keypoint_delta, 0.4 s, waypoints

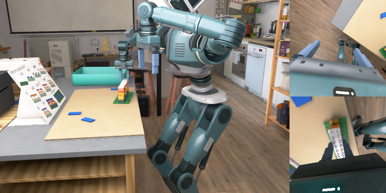R -132 373 1614, 0 100 0, 100 0 -8, 31. L 9 185 998, -1 100 0, -42 -1 91, 110. Base. Camera 487, 0 29 96, 100 2 0

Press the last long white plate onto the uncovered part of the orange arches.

R501500499485500502515500500 L499500500
